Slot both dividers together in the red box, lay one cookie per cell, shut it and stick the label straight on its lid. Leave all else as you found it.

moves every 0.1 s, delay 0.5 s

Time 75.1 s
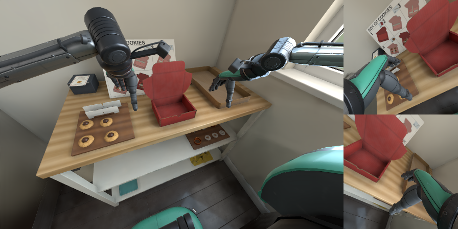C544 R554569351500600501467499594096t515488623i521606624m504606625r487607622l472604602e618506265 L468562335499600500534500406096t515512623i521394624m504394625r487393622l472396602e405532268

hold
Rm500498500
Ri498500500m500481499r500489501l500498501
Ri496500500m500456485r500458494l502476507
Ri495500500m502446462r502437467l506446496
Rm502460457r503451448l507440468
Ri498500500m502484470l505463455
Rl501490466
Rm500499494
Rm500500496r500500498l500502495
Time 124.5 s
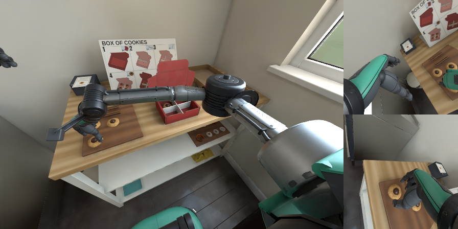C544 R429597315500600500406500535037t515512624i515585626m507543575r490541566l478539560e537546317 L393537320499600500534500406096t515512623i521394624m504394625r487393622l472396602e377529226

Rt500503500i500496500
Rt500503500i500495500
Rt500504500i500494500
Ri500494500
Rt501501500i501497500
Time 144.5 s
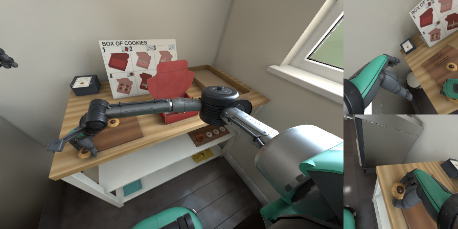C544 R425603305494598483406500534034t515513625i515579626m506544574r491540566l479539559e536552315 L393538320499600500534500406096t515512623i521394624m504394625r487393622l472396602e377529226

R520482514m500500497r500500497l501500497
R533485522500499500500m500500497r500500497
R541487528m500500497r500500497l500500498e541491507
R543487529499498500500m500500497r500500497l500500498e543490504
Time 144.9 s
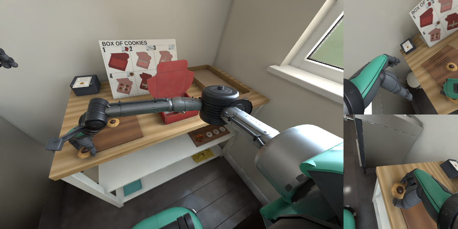C544 R425601305494598483406500534032t515514624i515577625m506544573r490540564l479539558e536551316 L393538320499600500534500406096t515512623i521394624m504394625r487393622l472396602e377529226

R543487529
R543487529m500500497r500501498l500501498
R544488528500499499500
R543488528500498499500
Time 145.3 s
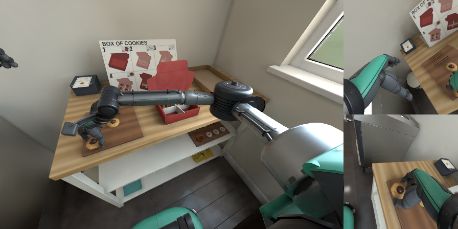C544 R437594313494598484406500534031t515514624i515577625m506544569r490540561l479539555e549548318 L393538320499600500534500406096t515512623i521394624m504394625r487393622l472396602e377529226

R543489528m500501499r499502499l500501499
R544490528499498500500e533494491
R544491528e531493490
R544492528500499499500
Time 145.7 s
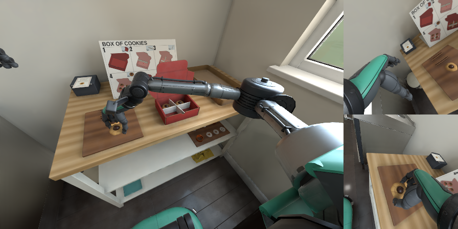C544 R456589325494598483405499532031t515514624i515577625m506544565r491541558l479540553e566546318 L393538320499600500534500406096t515512623i521394624m504394625r487393622l472396602e377529226

R545494528500499499500
R545496528
R544500528500499500500
R542503526
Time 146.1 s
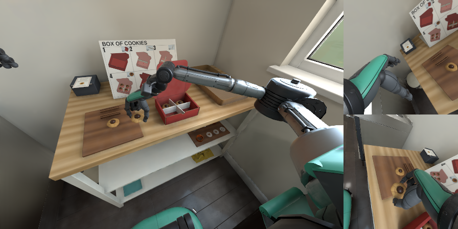C544 R474585337494598483405499530031t515514624i515577625m506545564r490542557l478541552e581544314 L393538320499600500534500406096t515512623i521394624m504394625r487393622l472396602e377529226

R534507521
R524509515
R513506508
R505502503
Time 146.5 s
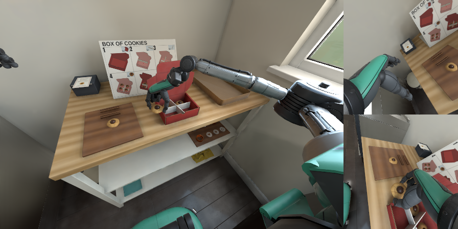C544 R493583349494598483404499529031t515514624i515577625m506545564r490542557l478541552e591543308 L393538320499600500534500406096t515512623i521394624m504394625r487393622l472396602e377529226

hold
hold
hold
R504509500500499499500
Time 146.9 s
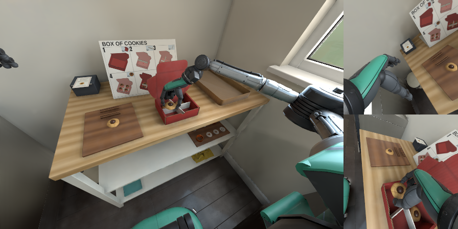C544 R504586355494598483404499528031t515514624i515577625m506545564r490542557l478541552e595544306 L393538320499600500534500406096t515512623i521394624m504394625r487393622l472396602e377529226

R508519500500498499500e504502497
R507525500e503505497
R503525500e501507498
R500524499e500506499
R500521499
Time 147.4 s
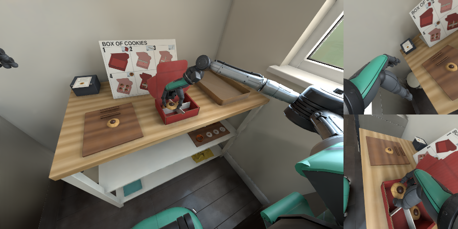C544 R505587356495598483404500528031t515514624i515577625m506545564r490542557l478541552e595545305 L393538320499600500534500406096t515512623i521394624m504394625r487393622l472396602e377529226

R500512499
hold
hold
hold
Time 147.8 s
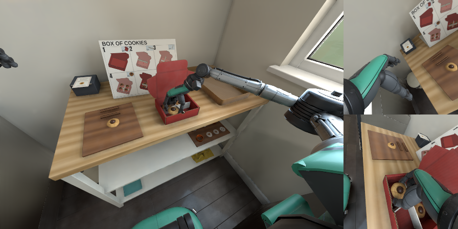C544 R507597355496598483404501526031t515514624i515577625m506545564r490542557l478541552e595547305 L393538320499600500534500406096t515512623i521394624m504394625r487393622l472396602e377529226

Rt500506500i500495500
Rt500502500i500498500
Rt500499500i500501500
Rt500499500i500501500
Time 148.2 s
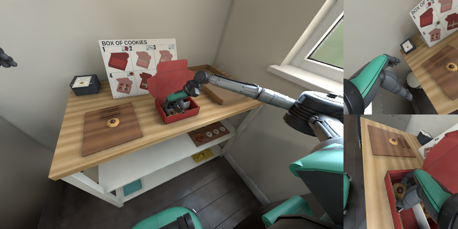C544 R507601355496598483404500527031t515514624i515577625m506545564r490542557l478541552e595548305 L393537320499600500534501406096t515512623i521394624m504394625r487393622l472396602e377529226

Rt500498500i500501500
hold
R500498500
R500487500
R500474501500500501500
R500466501i500501500m500500501r500500501l500500501
R500468500500500500500t500501500m500499505r500500503l500500503
R500479500m500499507r500500504l500499503
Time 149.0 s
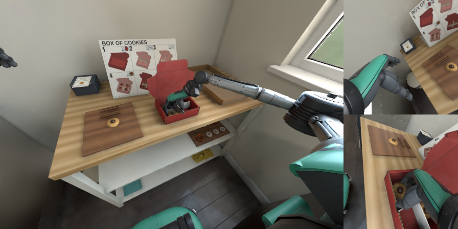C544 R507601355496598483404501527034t515513624i515579625m506545564r490542557l478541552e595547304 L393537320499600500534500406096t515512623i521394624m504394625r487393622l472396602e377529226

R500492500i500501500m500499507r500500504l500500503
Rl501498504
Rm500500503r500500502
R498499499t500498500i500503500r500500502l501499503
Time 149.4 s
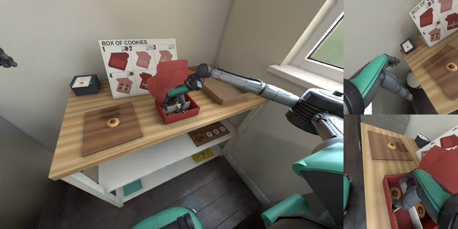C544 R507590355495598483404500527035t515512624i515579625m506545565r490542558l478541552e596544305 L393537320499600500534500406096t515512623i521394624m504394625r487393622l472396602e377529226

R487494496501500499500t500494500i500507500
R473490493i500506500r500499501
R459490489502501499500r500499501e479495514
R451492487503502499500e474495516
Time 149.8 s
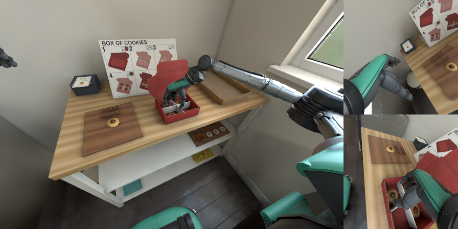C544 R507587355495598483404500527034t515513624i515580625m506543573r490542562l478540557e596544305 L393537320499600500534500406096t515512623i521394624m504394625r487393622l472396602e377529226

R447496485504502499500r500499501e470497516
R447500484504502500500e467500515
R447503485503502500500r500499501e464500514
R447507486503502500500e462501512
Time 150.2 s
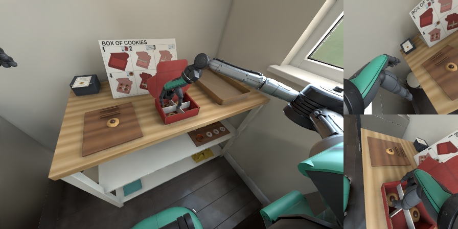C544 R499584354496599484404501527042t515507624i515587625m506543574r490542564l479539559e590543308 L393537320499600500534501406096t515512623i521394624m504394625r487393622l472396602e377529226

R447509487503502501500e460502510
R447508488503503501500
R448508489503503500500
R449508490503502500500
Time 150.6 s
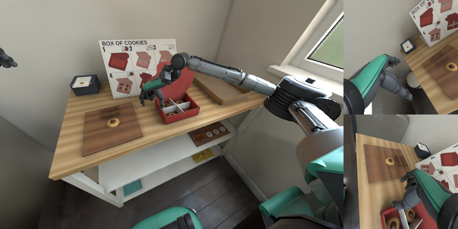C544 R477583348497599489404501529044t515506624i515587625m506543574r490541565l479539559e577543315 L393538320499600500534500406096t515512623i521394624m504394625r487393622l472396602e377529226

R459510492502502499500
R471511495
R485507498501501500500
R495502500
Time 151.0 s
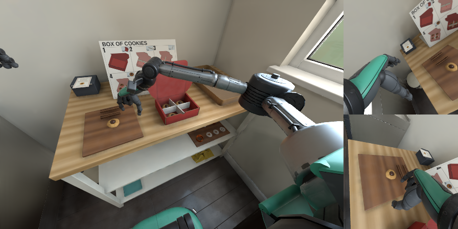C544 R454587343497600492406500533044t515506624i515587625m506543574r490540566l479539559e558544319 L393538320499600500534500406096t515512623i521394624m504394625r487393622l472396602e377529226

R499500500
R500500500
hold
hold
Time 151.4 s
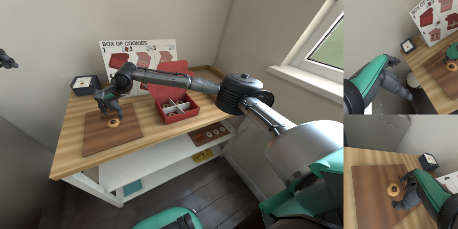C544 R439591340499600494406501535044t515506624i515587625m506543574r490540566l479539559e545545319 L393538320499600500534500406096t515512623i521394624m504394625r487393622l472396602e377529226

R500510500t500505500i500495500e500501500
R500519500
R500522500t500505500i500495500
R500517500t500504500i500495500
R500510499i500495500
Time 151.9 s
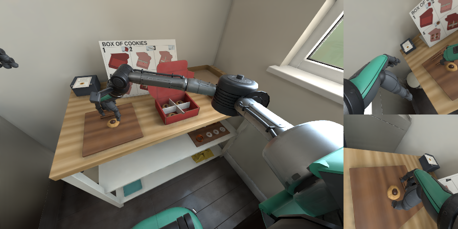C544 R438592340498600495406500535044t515506624i515587625m506543574r490540566l479539559e545545318 L393538320499600500534500406096t515512623i521394624m504394625r487393622l472396602e377529226

Rt500503500i500495500
Rt500504500i500495500
Rt500504500i500495500
Rt500504500i500495500
